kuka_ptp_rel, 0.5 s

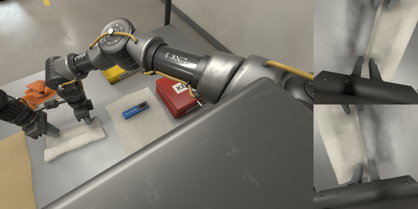R joints 82 -17 -116 55 -59 18 82, 496 109 20, -16 16 -98, 98 -9 -17, 19. L joints 87 30 -120 84 -59 13 52, 512 253 19, -18 -13 -97, -98 7 18, 19. Torso joints 765. Base. Head -31 61. Camera 106 -34 643, 41 -25 -87, -52 -86 0

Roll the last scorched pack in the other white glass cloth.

R: PTP_REL {A1 3.10, A2 1.21, A3 2.32, A4 2.58, A5 -2.19, A6 0.76, A7 0.74}
L: PTP_REL {A1 3.04, A2 0.25, A3 1.22, A4 1.32, A5 -2.70, A6 1.77, A7 0.83}
